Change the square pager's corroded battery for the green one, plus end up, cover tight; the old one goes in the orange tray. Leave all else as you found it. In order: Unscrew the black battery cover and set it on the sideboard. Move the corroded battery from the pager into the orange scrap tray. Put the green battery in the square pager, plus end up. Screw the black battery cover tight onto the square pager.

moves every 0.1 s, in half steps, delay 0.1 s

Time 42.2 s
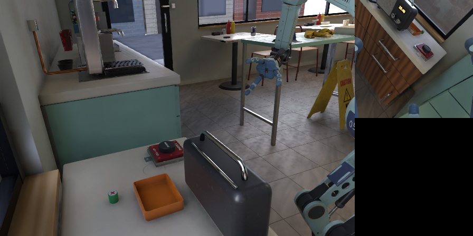C522 R574570503438522425422492562142t500418647i571541647m429541647e616477512

hold
B504502500
B513506500
B526512500
B539517499
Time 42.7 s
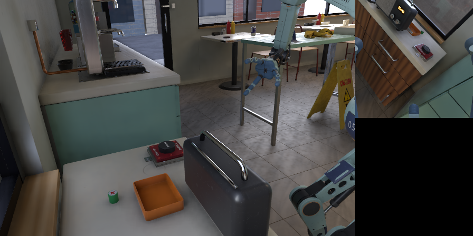C522 R571569501438522424422492562142t500418647i571541647m429541647e614477511

B548521499
B553524499
B555525500
B554524500
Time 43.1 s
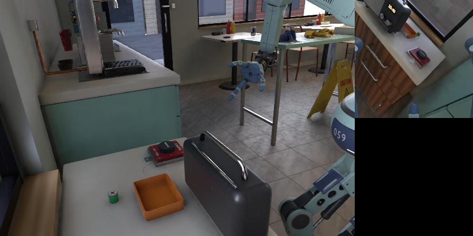C522 R549569487438522425422492562142t500418647i571541647m429541647e590477496

B550522499
B541518499
B531514500
B517508500
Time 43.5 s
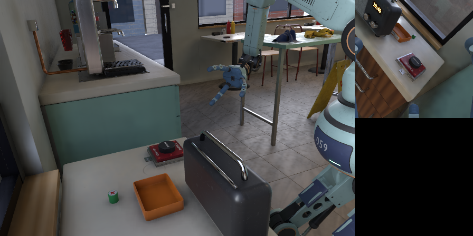C522 R532570477438522425422492562142t500418647i571541647m429541647e576477488

hold
hold
hold
hold
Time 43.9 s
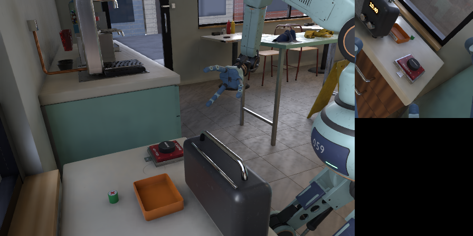C522 R531569476438522425422492562142t500418647i571541647m429541647e572477485

hold
hold
hold
R493500494496504486500t500509500i492495500m508495500
R483502490494510470500t500512500i490494500m510494500
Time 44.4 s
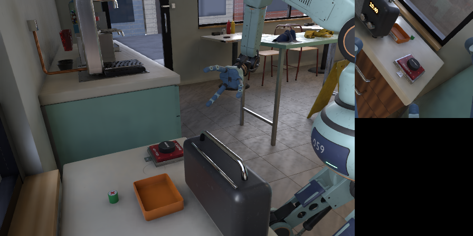C522 R530570475438522425422493562142t500418647i571541647m429541647e571476484

R471504482489520448500t500511500i490495500m510495500
R461506475485532430500t500508499i492496499m508496499
R456506469484540422500t500506500i497498500m503498500
R452506468484548422500t500503500i501500500m499500500
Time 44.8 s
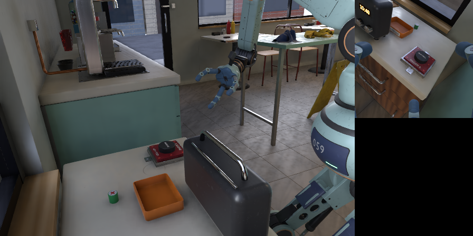C522 R523571471439542433440529574118t500432647i558534647m442534647e568465473

R453508470484556426500t500503501i489494501m511494501
R454508469485560430500t500499500i498499500m502499500
R452506468487566434500t500506501i489494501m511494501
R452506468489572439500t500500499i504502499m496502499
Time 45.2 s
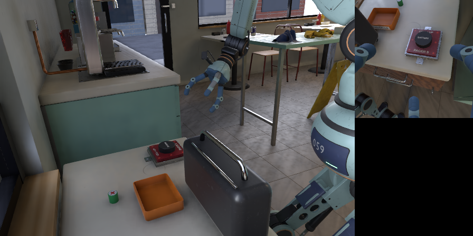C522 R513574465445568452498557582109t500435647i553531647m447531647e564454455

R454508468490578446500
R454508468493580453500t500497499
R457508470496576460500
R460508472499574468500
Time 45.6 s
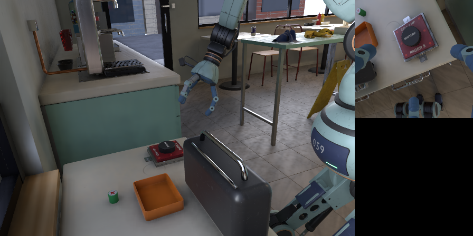C522 R504576460453584473556552565112t500436646i555532647m445532647e563449442

R464506476501564476500
R472504481502552484500
R479506485502544488500
R479506487502542490500
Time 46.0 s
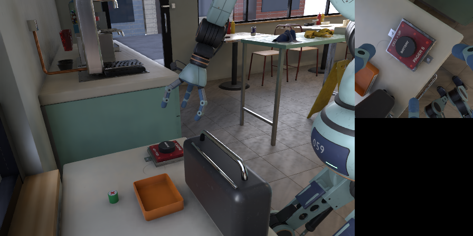C522 R497578455462592494588538530114t500435646i556532647m444532647e560447432

R479506487502540490500
R481504486503538492500
R485502491505530496500
R494500496
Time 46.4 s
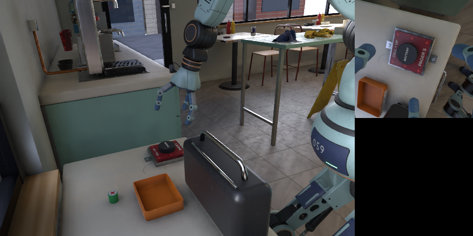C522 R492579453469595506595531504114t500435646i556532647m444532647e558448427

R499500498500504500500
hold
hold
R490508496496502491500t500515500i491495500m509495500
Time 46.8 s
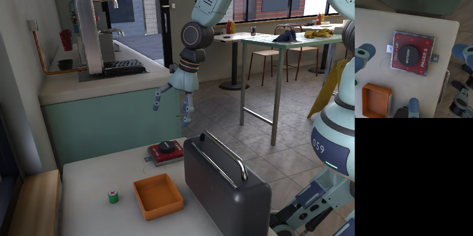C522 R491579452469595509595531498114t500435646i556532647m444532647e557449426

R476520489491504480500t500516500i490494500m511494500
R462544482488506466500i490494500m510494500
R454564478487508460500t500504500i496497500m504497500
R462580482490506467500i496497500m504497500
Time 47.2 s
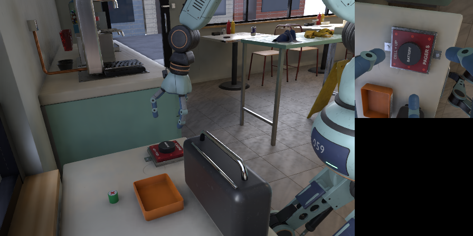C522 R487583450483598505598517494090t500449647i547527647m453527647e550455427

R478582490495502483500t500497500i499500500m501500500
R493568494497500493500t500501500i488493499m512493499
R499550498i498499500m502499500
R500536500t500510499i490494499m510494499
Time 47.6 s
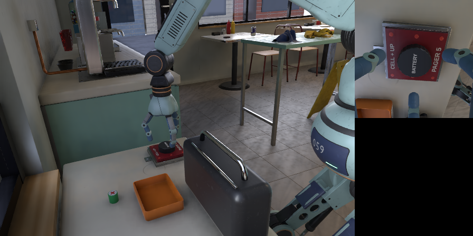C522 R482601447501600500600499491080t500449647i540523646m460523646e535474429

R500524500t500501500i503502500m497502500
R500512500
R500504500
hold
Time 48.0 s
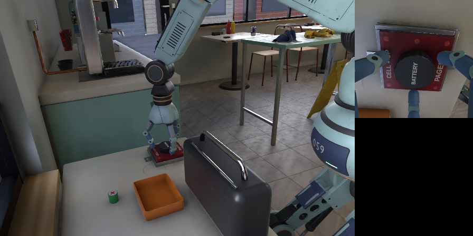C522 R482606447500600500600500491079t500452647i541523646m460523646e534476430

hold
Rt500505500i496498500m504498500
hold
Rt500505500
Rt500505500i496498500m504498500
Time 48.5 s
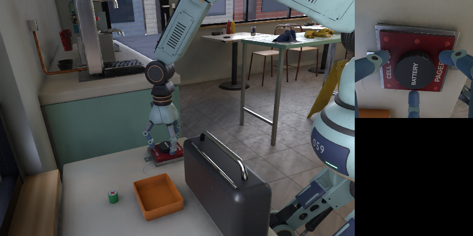C522 R482606447500600500600500491075t500455647i540523646m461523646e534476430

Rt500505500i496498500m504498500
Rt500505500i496498500m504498500
Rt500505500i496498500m504498500
Rt500505500i496498500m504498500
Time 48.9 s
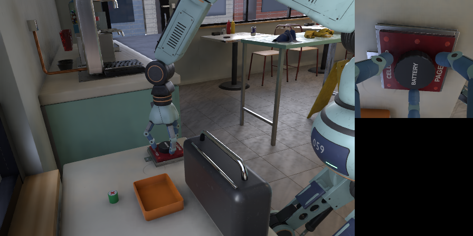C522 R482606447500600500600500491064t500461647i535520646m465520646e534476430

Rt500505500i496497500m504497500
Rt500505500i496497500m504497500
Rt500505500i496498500m504498500
Rt500500499i501500500m504498500
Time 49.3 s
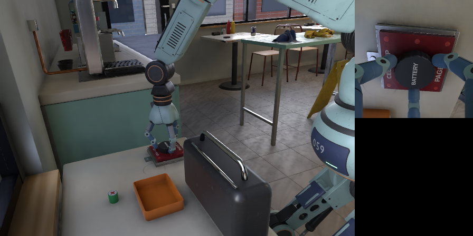C522 R482606447500600500600500491054t500466647i531518647m470518647e534476430

Rt500507498i492496498m507496498
Rt500518493i478487491m521487491
Rt500529488i466480482m533481482
Rt500531486i464479479m536479479
R500500500500498500500t500530486m535479479
R500500500500484500500
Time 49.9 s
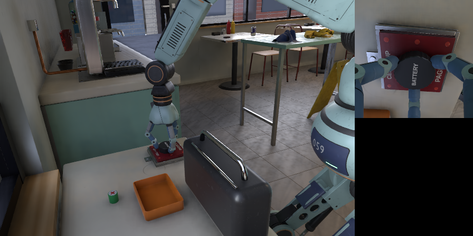C522 R482606447500600500600500491050t500469646i529517646m472517646e534476430

R500500500500464500500
R502500499501434502500i466478480
R502500499501408502500t500529487i468475480m537482479
R501500497500396500500i470474480m538484479
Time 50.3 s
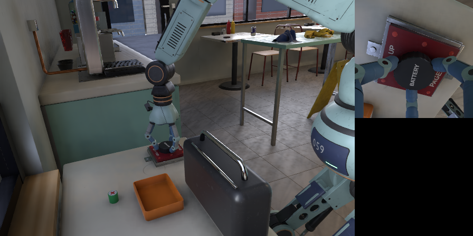C522 R482606447500600500596500526050t500468646i526520646m469514646e534476430

R503500497500394500500
R502500499500394500500
R502500499501394502500
R502500499501394502500
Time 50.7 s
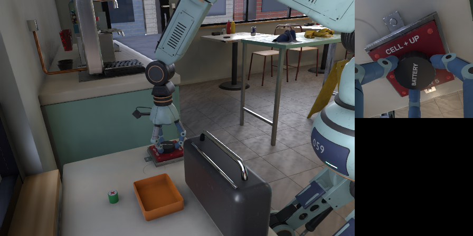C522 R482606447500600500549500587050t500468646i529516646m472518646e534476430

R503500501500396500500i465479480m534479480
R501500502500394500500
R501500502500392500500
R503500501501392502500
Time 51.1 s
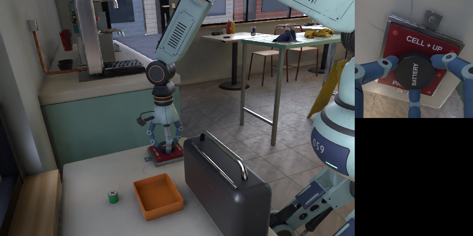C522 R483606447500600500473500596050t500468646i529517646m472517645e534475430

R501500502501394502500
R501500502500396500500
R501500502500394500500
R501500502500392500500
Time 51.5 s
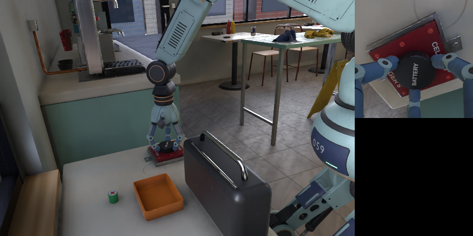C522 R483606447500600500413500549050t500469646i529517646m472518645e534475430

R501500502500392500500
R500500500500392500500
R500500500501394502500
R500500500501394502500i465479479m533478480
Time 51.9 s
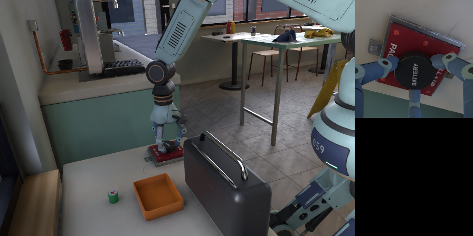C522 R483606448500600500408500461050t500469646i529517646m472518646e534475430

R500500500500396500500
R500500500500394500500
R498500501500394500500
R498500501500396500500
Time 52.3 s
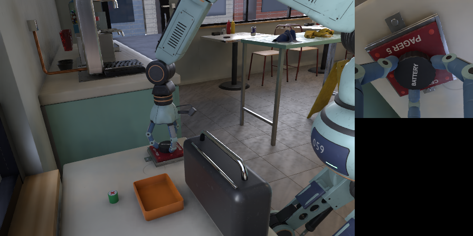C522 R483606448500600500453500412050t500469646i529517646m472517646e534475430

R500500500501396502500
R500500500501392502500
R500500500500392500500
R500500500500396500500
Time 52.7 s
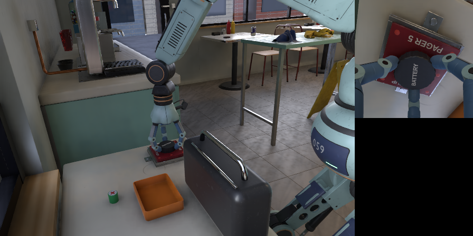C522 R482606448500600501530501405050t500468646i529517646m471517646e534475430

R500500500500402500500
R500500500500422500500
R500500500500448500500
R500500500500472500500
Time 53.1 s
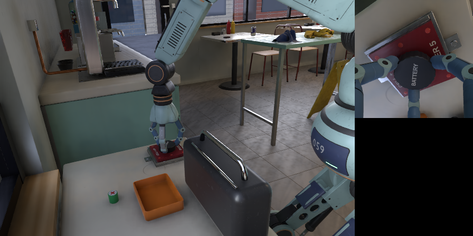C522 R482606447500600500581500441050t500468646i529517646m471517646e534475430

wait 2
Rt500522491i473483487m527483487
R500498500t500508498i490494497m510494497
Rt500499500i501500500m499500500
R500498500500504500500t500497500i502502500m498501500
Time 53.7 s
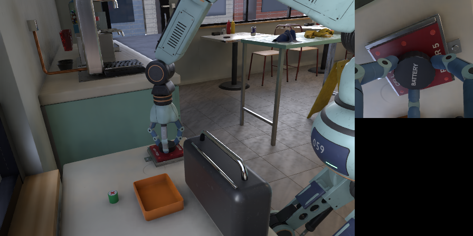C522 R482606447500600500585500448050t500468646i529517646m471517646e534475430

R500500500500520500500t500496500i504502500m496502500
R500500500500540500500t500491500i507504500m493504500
R500500500500570500500m493504500
R500500500500596500500i504502500m496502500
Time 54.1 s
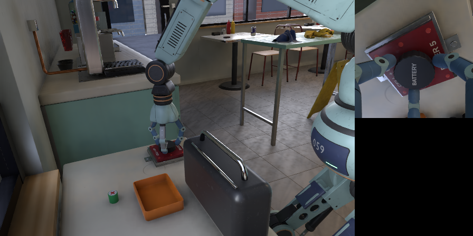C522 R482605447500600500572500431064t500461646i535520646m465520646e534475430

R500502500500610500500
R500502500500612500500
R503500501497612499500
R503500501497612499500
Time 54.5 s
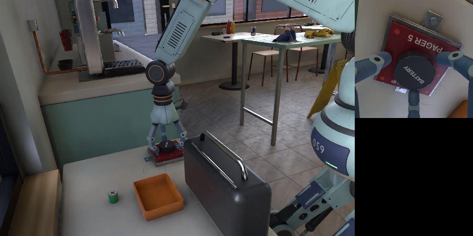C522 R482606447500600501511501401070t500457646i537521646m463521646e534475430

R500500500500612500500
R500500500500610500500
R502500499500610500500
R502502499499604498500
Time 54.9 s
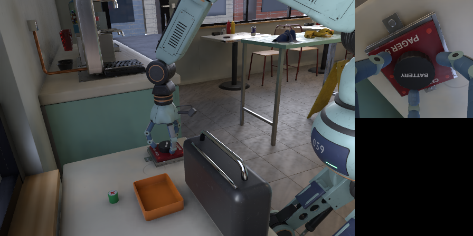C522 R483606448500600500426500433070t500457646i537521646m463521646e535475430

R502502499499582498500
R500500500500556500500
R500500500500528500500
R500500500500510500500
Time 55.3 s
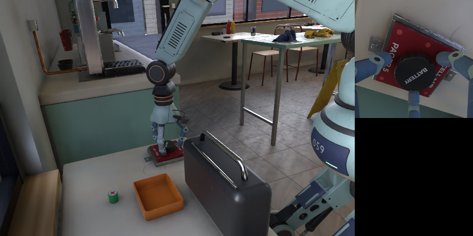C522 R483606447500600500402500479070t500457646i537521646m463521646e534475430

hold
hold
Rt500505500i496498500m504498500
hold
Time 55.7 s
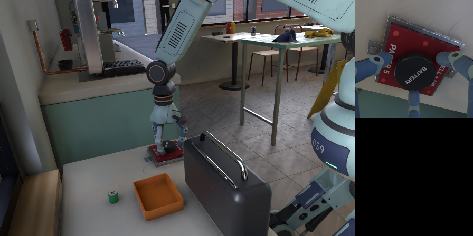C522 R483606447500600500401500483070t500457646i537521646m463521646e534475430

hold
Rt500505500i496498500m504498500
Ri496498500m504498500
Rt500504500i496498500
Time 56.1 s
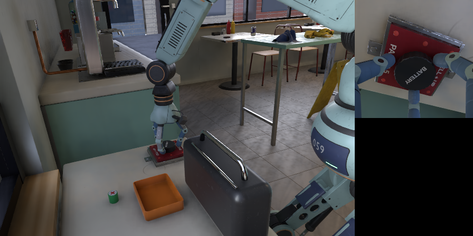C522 R483606447500600500401500483059t500463646i532519646m467519646e534475430

Rt500504500i497498500m504498500
Rt500504500i501500500m499500500
Rt500501500
Rt500510497i486492496m514492496
Rt500521492i472484488m528484488
Rt500530486i463479479m537479479
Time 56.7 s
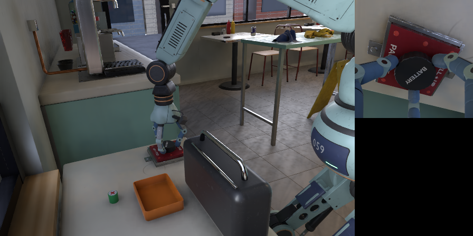C522 R483606447500600500401500483053t500468646i531518646m469518646e534475430

R500500500500496500500
R500500500500482500500t500528487m535480480
R501500502500464500500
R499500503500434500500
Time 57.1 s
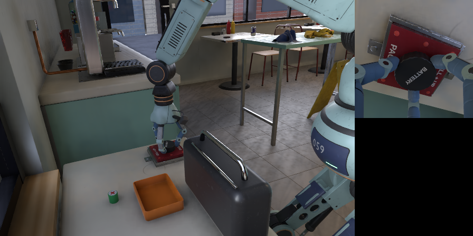C522 R483606447500600500403500478049t500470646i529517646m470517646e534475430

R499500503500410500500
R499500503500400500500
R498500501500394500500
R498500501500394500500
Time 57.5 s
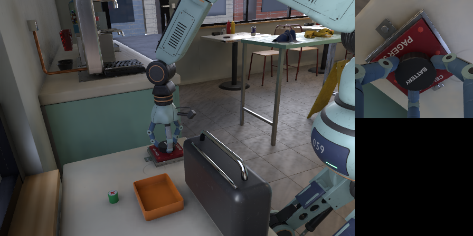C522 R483606448500600500440500420049t500470645i529517646m470517646e534476430

R498500501501394502500
R500500500501394502500
R499500498500394500500
R499500498500394500500
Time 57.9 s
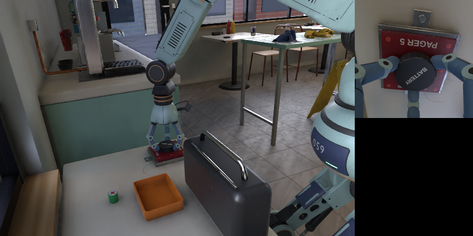C522 R482606448500600500516500401049t500470646i529517646m470516646e534476430

R499500498501396502500i466479480m536481480
R500500500501408502500
R500498500500424500500
R500494500500454500500
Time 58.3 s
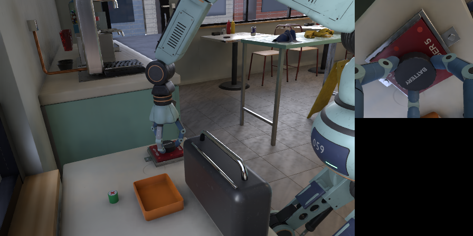C522 R482606448500600500572500431049t500470646i529517646m470517646e534476430

R500492500500480500500
R500494500500494500500
hold
R500498500
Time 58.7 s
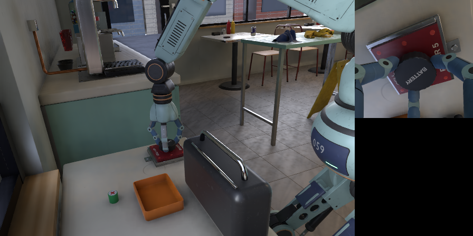C522 R482605448500600500586500448049t500470645i529517646m471517646e535475430

hold
hold
hold
R500484500
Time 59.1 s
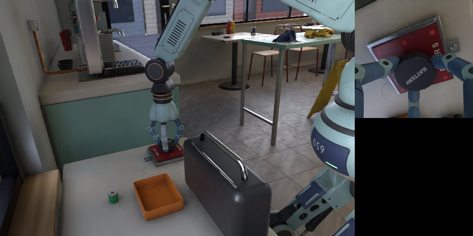C522 R482604448500600500585500448049t500470645i529517646m471517646e535475430

R496470495
R476466475
R454472452
R438486437500502500500
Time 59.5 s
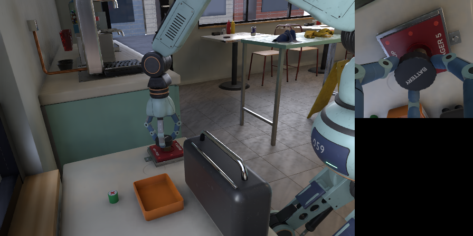C522 R479599444500600500585500448049t500470645i529517646m471517646e536472428

R431498429
R429504426
R433508431500502500500
R446528445
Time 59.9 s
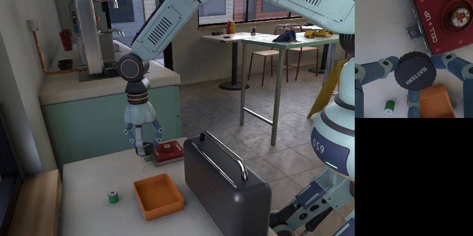C522 R462598427501600500585500447049t500470645i529517646m471517646e530482419

R462548462
R479554481
R493548494
R500536500
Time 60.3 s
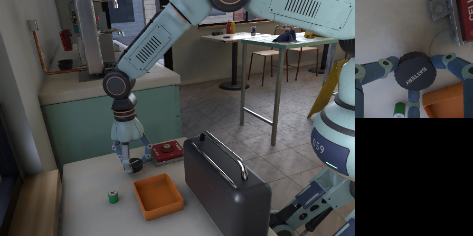C522 R457608422501600500584499446049t500470645i529517646m471517646e526491417

R501522502
R501510502
hold
R500500500
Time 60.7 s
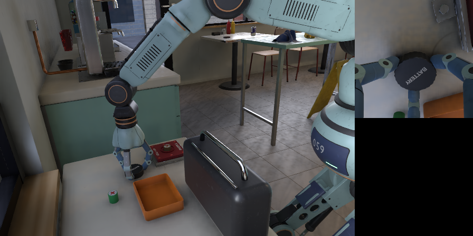C522 R457612422500600500584500446050t500469646i529517646m471517646e524495417

hold
Rt500521492i472484487m528484487
Rt500507498i490494497m510494497
R500498500t500499500i501500500m499500500
Rt500497500i502501500m497502500
R500496500t500496500i504502500m496502500
R500484500t500489500i508505500m492505500
R501468502m494504500
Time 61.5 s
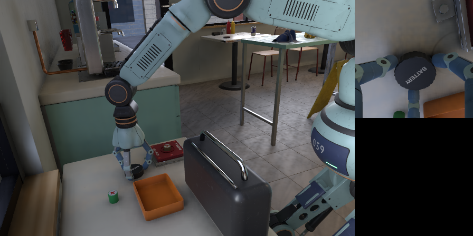C522 R457611422500600500584500446056t500466646i532518646m468518646e525495417

R507444506i504503500
R515428515m499501500
R537446536500500500500
R557474556
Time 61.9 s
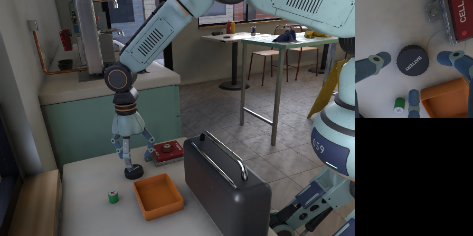C522 R458600424500600500584500446072t500456646i538522646m462522646e528486417

R568492567
R569500571
R568502569
R563504562
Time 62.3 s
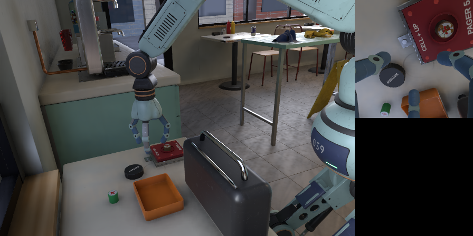C522 R472597437500600500584500446072t500456646i538522646m462522646e534474424

R546508546
R527512528
R509508511
R503504503
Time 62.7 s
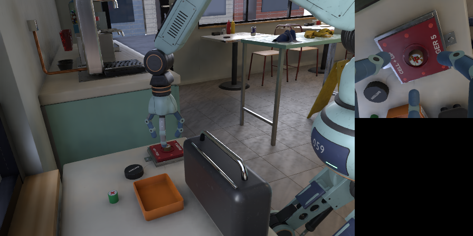C522 R482599447500600500584500446072t500456646i538522646m462522646e537471429

hold
hold
R500512500t500505501i495497501m505497501
R500522500t500511501i490494501m510494501
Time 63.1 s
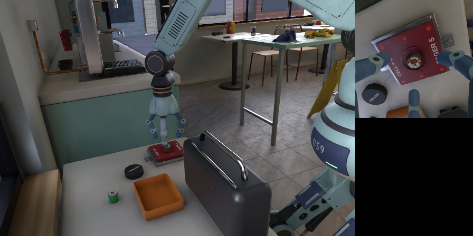C522 R482599447500600500584500446072t500456646i538522646m462522646e537471429

R500524500t500511500i490494500m510494500
R500520500t500511500i490494500m510494500
R500518500t500508498i490494497m510494497
R500516500t500504500i496498500m504498500
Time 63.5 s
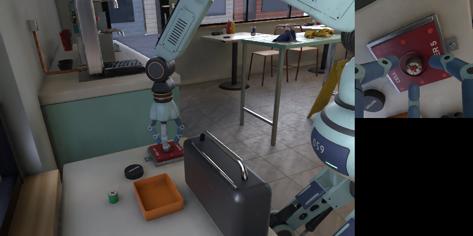C522 R483605447500600500584500446043t500471646i525515646m475515646e535475430

Rt500508497i489494496m510494496
Rt500516494i481489491m519489491
Rt500499501i502501501m498501501
hold
